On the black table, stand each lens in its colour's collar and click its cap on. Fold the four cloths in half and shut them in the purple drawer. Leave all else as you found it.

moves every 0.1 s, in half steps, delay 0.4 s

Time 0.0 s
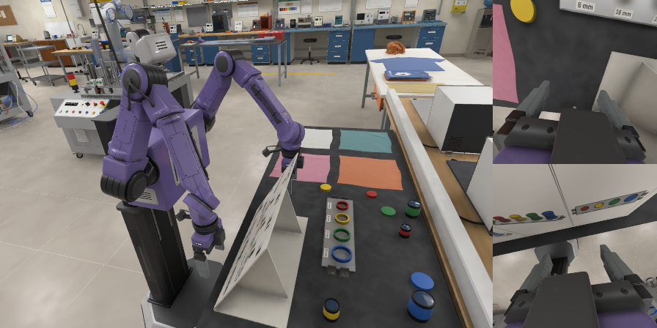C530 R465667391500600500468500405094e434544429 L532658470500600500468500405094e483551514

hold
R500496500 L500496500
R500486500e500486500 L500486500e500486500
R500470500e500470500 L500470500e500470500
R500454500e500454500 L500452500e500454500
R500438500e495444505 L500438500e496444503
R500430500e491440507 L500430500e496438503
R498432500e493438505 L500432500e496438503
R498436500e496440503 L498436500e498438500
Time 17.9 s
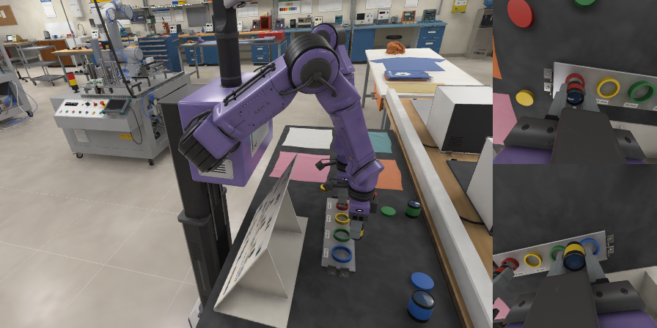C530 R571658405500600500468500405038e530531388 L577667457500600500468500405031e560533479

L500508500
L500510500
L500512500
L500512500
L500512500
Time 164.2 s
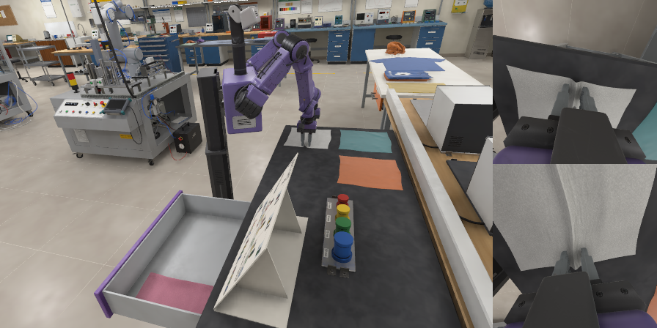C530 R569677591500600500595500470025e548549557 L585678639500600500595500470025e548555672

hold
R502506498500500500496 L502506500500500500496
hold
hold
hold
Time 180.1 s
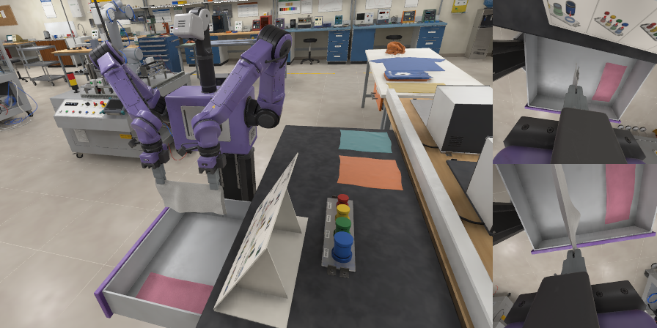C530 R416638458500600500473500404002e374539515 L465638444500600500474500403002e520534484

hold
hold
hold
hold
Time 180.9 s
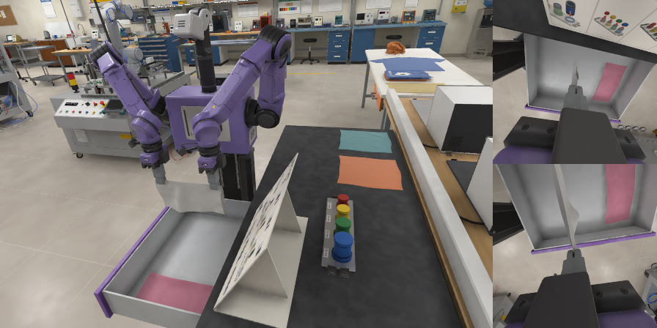C530 R416638458500600500473500404002e374539515 L465638444500600500474500403002e520534484

R473544425 L473544423e463538437
R474542427498502500500 L475542425e465542438
R474542429 L476542427498502500500e467546440
R474542427 L475542425
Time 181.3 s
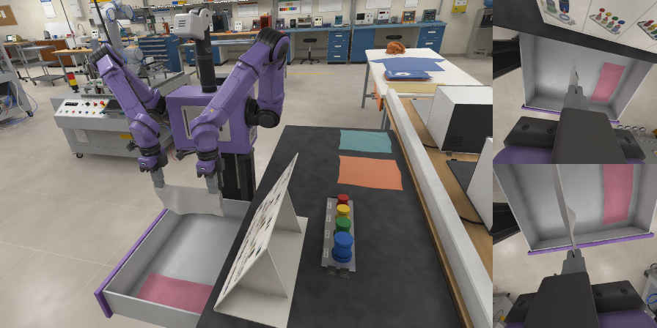C530 R415640454500600501473501404002e374541511 L464640440500600500474500403002e517535480

R474542427 L475542425
R473542425 L473542423
R474542427 L473542425
R474542427 L473542425500502500500
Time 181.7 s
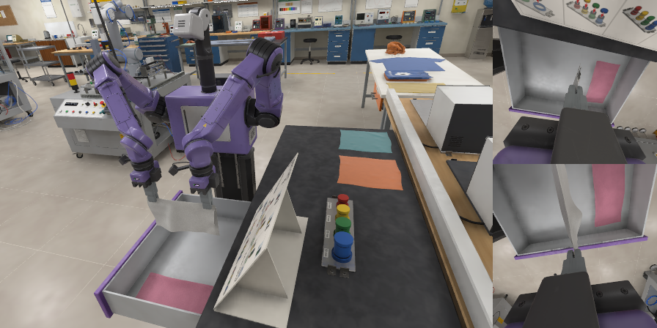C530 R411647442500600501473501404002e374547503 L459647429500600500473500404002e512541470

R474542427498502500500 L475542425
R474542429 L476542427e473566453
R478542441 L481542438
R483542454 L485542454
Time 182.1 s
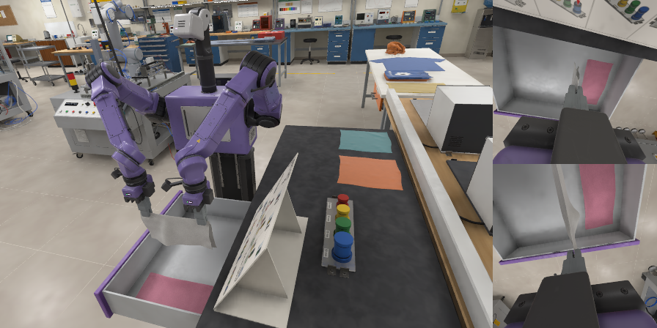C530 R407653431500600501473501404002e375554495 L455653417500600500473500404002e506549462

R489542467 L489540467
R490540473 L492540473
R492540475 L494540475
R492540475 L494540475
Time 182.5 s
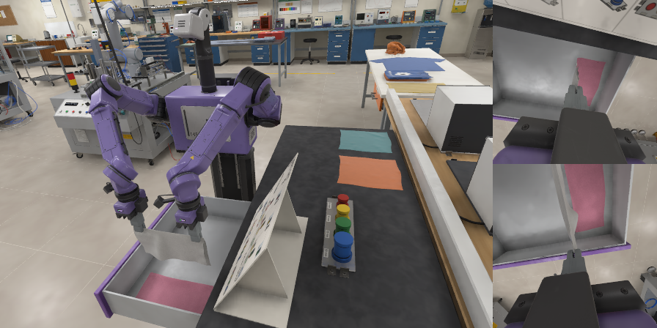C530 R403660420500600500472500404002e376563488 L452660406500600501472501404002e501559455

R492542475 L494542475
R493542477 L494540475
R494540483 L496542482
R497540490 L496540488
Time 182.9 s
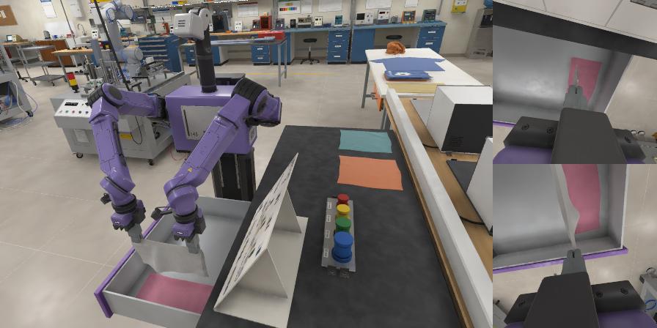C530 R401666416500600500472500404002e377569484 L450666401500600501472501404002e499566452

R497542496 L499542496
R500542500 L500542500
R500542500e499532490 L500542500
R500542500 L500542500
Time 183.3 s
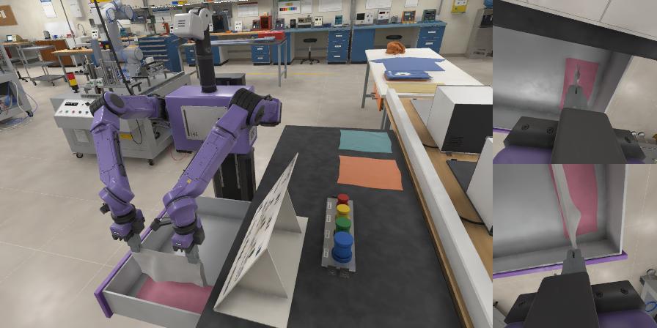C530 R400672412500600500472500404002e378575481 L449672398500600501472501404002e496572450

R500542500 L500542500
R500542502 L502542502
R502536512 L506536511e501516494
R505532523 L507532523e506504497
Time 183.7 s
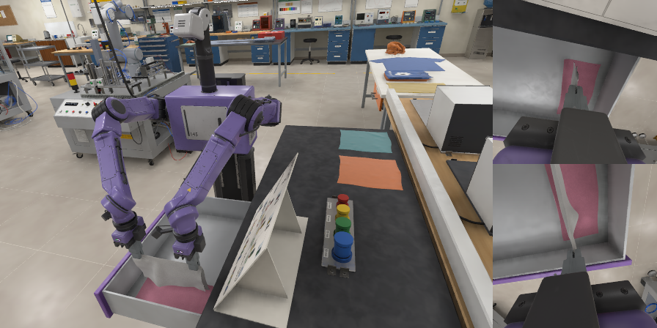C530 R400679411500600500472500404002e379579479 L449679397500600501472501404002e495576448

R509526533 L511526533
R509522537 L511524537
R509526539 L511524539
R510530541 L512528541
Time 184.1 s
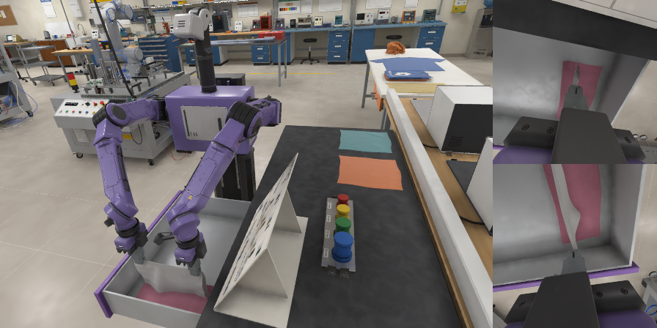C530 R400685412500600500472500404002e379584478 L449685397500600501472501404002e494580448

R512532541 L512532541
R512534543 L514534542
R512534543 L514534542
R512534543 L512534543
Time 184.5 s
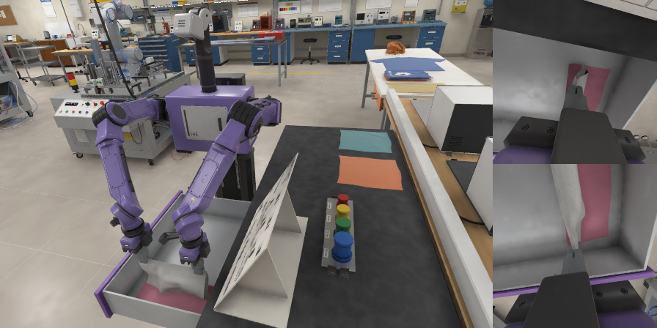C530 R402689417500600500472500404002e379582479 L450689402500600500472500404002e494579448

R512534543 L512534543
R510534543 L512534541
R510534541 L512534541
R511532539 L511532539
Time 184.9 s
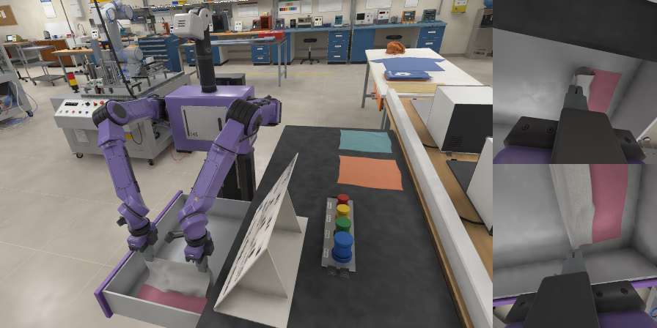C530 R404694423500600500472500404002e379581479 L452694409500600500472500404002e494578448

R509530537 L511530537
R509530537 L511530535
R509530535 L511530535e492508501
R509530535 L511530535e492508501
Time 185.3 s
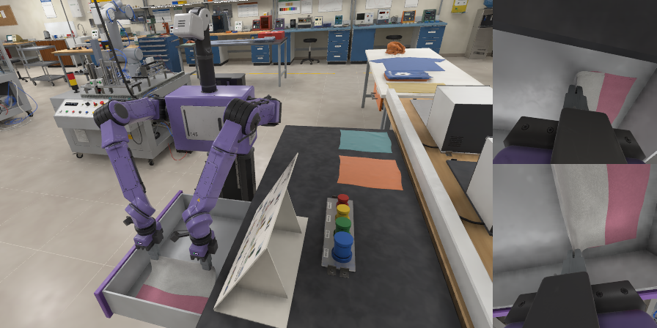C530 R405700429500600500472500404002e381581478 L454700415500600500472500404002e492578449

R509530535 L511530535
R511530535 L511530535
R509530535 L511530535
R509528535 L511528535
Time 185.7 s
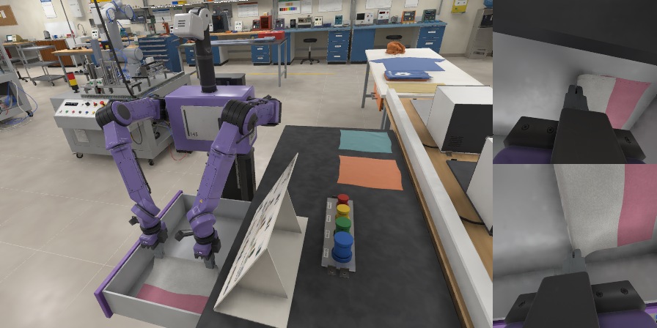C530 R407704435500600500472500404002e383582478 L456704420500600500472500404002e490579449

R506520525 L508520525
hold
hold
hold
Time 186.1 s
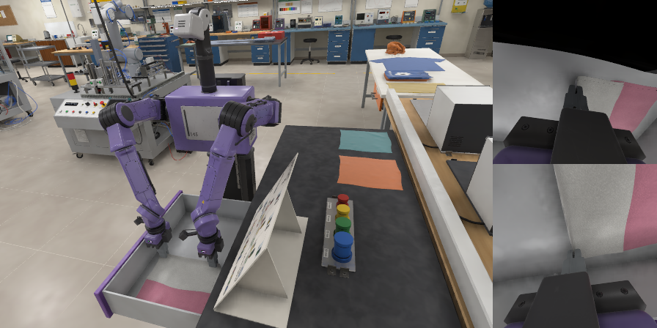C530 R409709440500600500472500404002e385582477 L457709426500600500472500404002e488580450

hold
R500500500500500500524 L502500500500500500524
hold
hold
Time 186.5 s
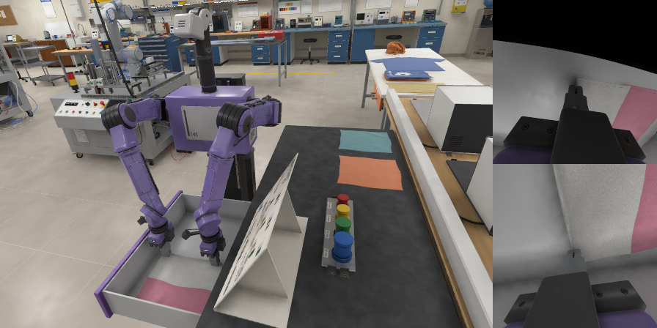C530 R409712443500600500472500404002e387583477 L458711429500600500472500404002e487581450

L500500500
R502500502 L500500502
R503498510 L501500510
R507498519 L505498522
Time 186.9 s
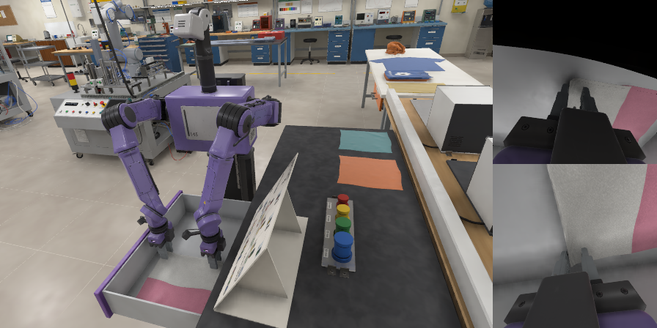C530 R409712443500600500472500404026e387583477 L458711429500600500472500404026e487581450

R508498529 L508498529
R511498533 L511498533
R511498535 L511498533
R509492533 L511492533
R508468529 L508468529
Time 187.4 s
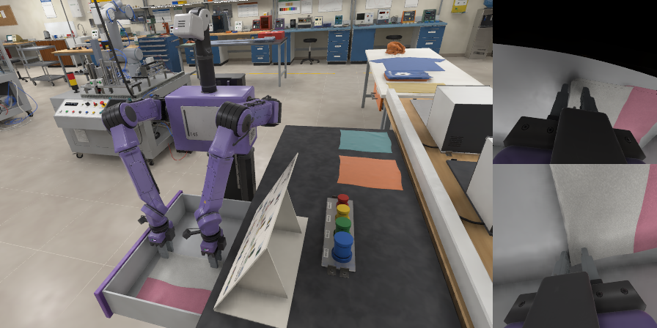C530 R410711444500600500472500404026e388582477 L459711430500600500472500404026e486580451

R508438527 L508438527
R507414523e484424530 L505414523e522420527
R505400523502500500524 L505400522500500500524e532412530
R504390518 L504390518e545408534
